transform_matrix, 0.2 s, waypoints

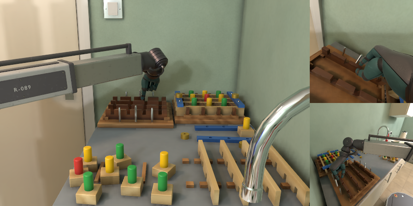R 684 424 987, -21 11 -97, 27 96 5, 0, tips 16 37 122, 16 63 122, 7 33 70, -8 29 64, -17 31 56. Base. Camera 396 -814 1338, 26 92 -29, 96 -27 1
matrix: -0.940 0.269 -0.210 0.684 0.249 0.962 0.113 0.424 0.233 0.054 -0.971 0.987; gripper: 0.000; thumb: 0.016 0.037 0.122; index: 0.016 0.063 0.122; middle: 0.007 0.033 0.070; ring: -0.008 0.029 0.064; little: -0.017 0.031 0.056
base: 0.000 0.000 0.000

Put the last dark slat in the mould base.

matrix: -0.940 0.269 -0.210 0.684 0.250 0.962 0.113 0.422 0.233 0.054 -0.971 1.017; thumb: 0.016 0.033 0.122; index: 0.015 0.067 0.123; ring: -0.007 0.029 0.064; little: -0.016 0.031 0.056
base: 0.000 -0.001 0.000
